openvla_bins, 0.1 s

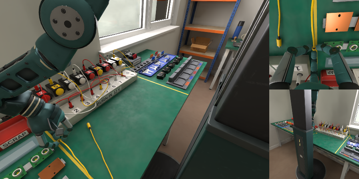R -277 181 448, -2 82 58, -93 20 -32, 12, tips 0 -15 152, 12 7 152, -12 7 152. Base. Camera 442, 2 -82 -58

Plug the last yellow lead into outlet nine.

131 126 126 131 118 127 0 128 128 128 128 128 128 128 128 128 128 128 128
